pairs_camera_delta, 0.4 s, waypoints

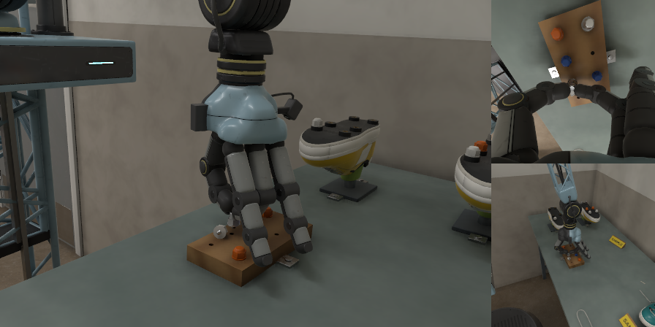R -15 68 559, -5 95 30, 55 28 -79, 5, tips 0 -16 158, 30 105 172, 0 12 160, -30 106 172. Camera 1083, 6 -95 -30

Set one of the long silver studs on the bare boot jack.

position x=+52 y=-91 z=+36 rotation rx=+0.7 ry=-12.4 rz=-4.0 grip=-5 thumb thumb_x=+0 thumb_y=+4 thumb_z=-2 index index_x=+0 index_y=+6 index_z=-4 middle middle_x=+0 middle_y=-5 middle_z=-2 ring ring_x=+0 ring_y=+5 ring_z=-4
